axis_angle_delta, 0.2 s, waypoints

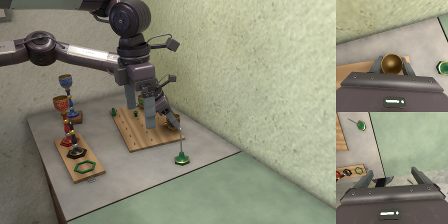R 527 -264 1111, 0 0 -100, 0 -100 0, 110. L 780 91 874, 49 -16 -86, -31 -95 0, 52. Base. Camera 320 -886 1406, 37 83 -42, 90 -43 -6

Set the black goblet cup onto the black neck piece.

right position: 0.0 0.0 0.0; rotation: -0.45 -0.88 -0.14 0.1
left position: -0.9 0.4 3.0; rotation: -0.46 -0.80 0.38 0.4; gripper: 4.8
base: 0.0 0.0 0.0
